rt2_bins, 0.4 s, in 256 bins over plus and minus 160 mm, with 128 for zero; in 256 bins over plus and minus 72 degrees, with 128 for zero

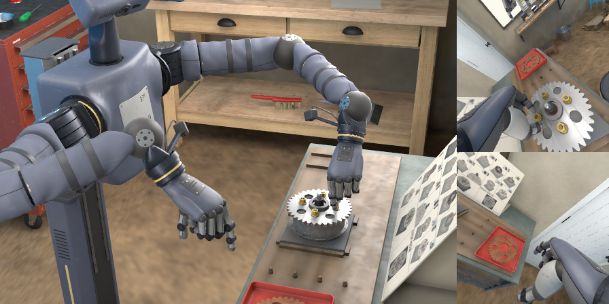R 460 -323 1103, 0 0 -100, 100 0 0, 56, tips 15 -1 125, 15 95 126, 6 44 74, -10 40 65, -22 39 59. L 587 83 973, -1 2 -100, -9 100 2, 9, tips 16 -29 125, 15 -64 125, 7 -42 67, -10 -41 60, -22 -41 54. Base. Camera 939 -1207 1826, -38 79 -48, 91 42 -4

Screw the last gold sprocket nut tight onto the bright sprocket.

0 128 128 128 128 128 128 106 128 128 128 128 128 128 128 128 128 128 128 128 128 128 128 128 128 129 127 128 182 231 127 127 128 128 128 128 128 127 131 128 128 130 128 128 130 128 128 128
